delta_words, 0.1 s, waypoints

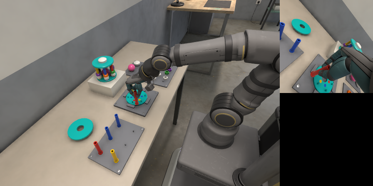R -50 431 449, -1 100 0, -89 -1 45, 2, tips 12 28 104, 14 48 105, 6 37 57. Base. Camera 545, -5 68 73, 100 7 0

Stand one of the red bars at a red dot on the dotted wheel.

R right 10 away 100 tipright 1 close 2t501505499i500495499m500500499 B500500500
